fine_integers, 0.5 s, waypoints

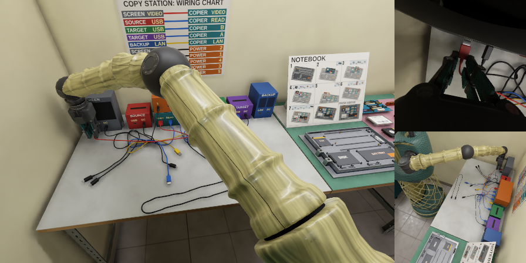R 915 213 847, 9 -2 -100, -19 -98 0, 19. Base. Head -18 40. Camera 131 -27 1412, 73 -24 -64, -31 -95 0
91547,21292,84737,31166,-2946,1465,1874,0,0,0,-3200,6986

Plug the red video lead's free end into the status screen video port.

92696,21119,84772,31171,-2989,1666,939,-3,0,-2,-3197,6987
